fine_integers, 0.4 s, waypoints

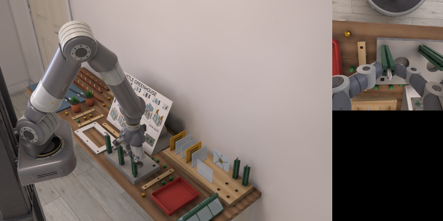R 402 45 974, -4 8 -100, -39 91 9, 12, tips 0 -18 174, 30 99 175, 0 17 177, -30 103 173. Camera 222 -1130 2026, 23 79 -57, 96 -29 -2
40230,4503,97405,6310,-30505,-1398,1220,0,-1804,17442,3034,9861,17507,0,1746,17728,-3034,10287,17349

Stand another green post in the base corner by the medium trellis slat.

40156,4444,96166,6297,-30499,-1390,0,0,1502,15601,3034,9823,17526,0,-3362,14331,-3034,10788,17005
